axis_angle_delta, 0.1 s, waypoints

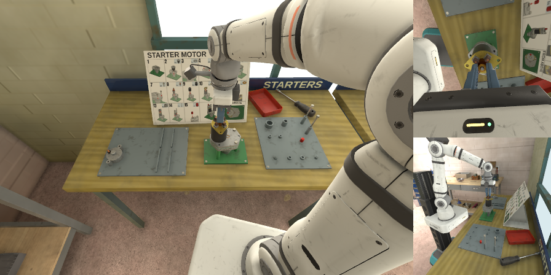R 401 218 195, 0 0 -100, 99 16 0, 16. Camera -3 167 605, 60 14 -79, 23 -97 0

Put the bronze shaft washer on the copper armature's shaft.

position: 0.0 0.0 -0.6; rotation: 0.36 -0.80 -0.49 0.3; gripper: 2.6
